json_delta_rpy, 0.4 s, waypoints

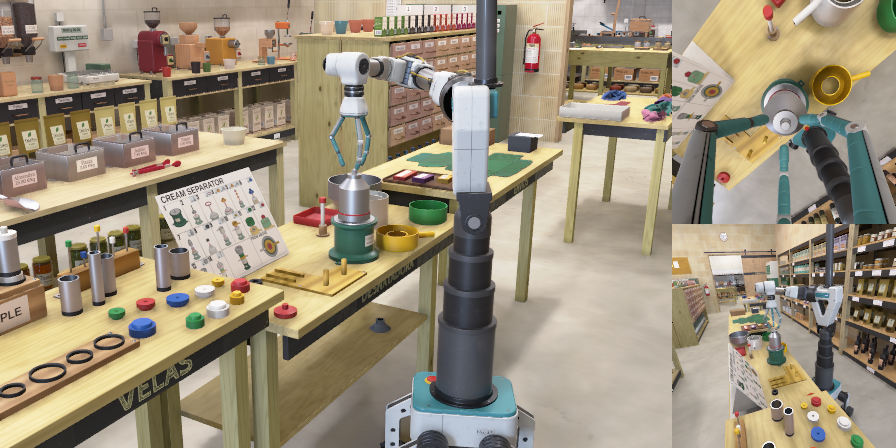R 351 -237 297, 0 1 -100, -99 13 0, 53, tips 0 -33 199, 28 17 199, -29 17 200. Base. Camera 128 1944 773, 12 -95 -29, -99 -13 0

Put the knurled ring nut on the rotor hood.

{"arm": {"position": {"x": 49.5, "y": 58.2, "z": 1.8}, "rotation": {"roll": 0.0, "pitch": 0.1, "yaw": 13.9}, "grip": 0.31, "thumb": {"thumb_x": 0.0, "thumb_y": -0.5, "thumb_z": 0.0}, "index": {"index_x": 0.6, "index_y": 0.5, "index_z": 0.0}, "middle": {"middle_x": -0.6, "middle_y": 0.5, "middle_z": 0.0}}, "base": {"forward": -0.1, "left": -0.6, "turn_left": 0.0}}
